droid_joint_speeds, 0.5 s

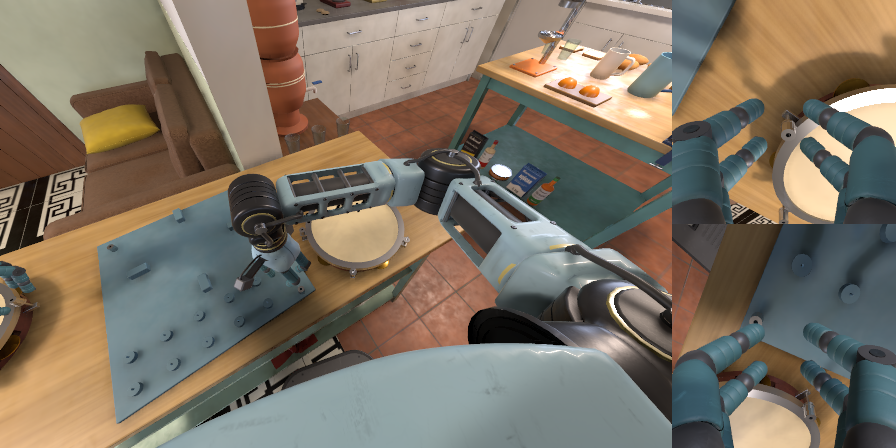R joints 75 15 -84 110 -104 97 -133, 349 24 92, 1 0 -100, 70 72 1, 30, tips 18 -23 132, 19 23 131, -19 22 131, -19 -23 131. L joints 102 74 -114 65 -82 80 136, 463 576 92, 0 1 -100, -84 55 0, 30, tips 18 23 131, 19 -24 131, -19 -23 131, -19 22 131. Torso joints 682. Base. Head -18 54. Camera 123 -22 552, 55 -18 -82, -30 -95 0

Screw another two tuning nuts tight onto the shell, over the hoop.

[0.00, 0.01, 0.00, 0.01, 0.00, 0.00, -0.01, 0.73, 0.000, 0.000, 0.000, 0.000, 0.000, 0.000, 0.000, 0.000, 0.000, 0.000, 0.000, 0.000, 0.00, 0.00, 0.00, 0.01, -0.01, 0.00, 0.01, 0.73, 0.000, 0.000, 0.000, 0.000, 0.000, 0.000, 0.000, 0.000, 0.000, 0.000, 0.000, 0.000, 0.000, -0.017, 0.102, -0.462, 0.00, 0.00]
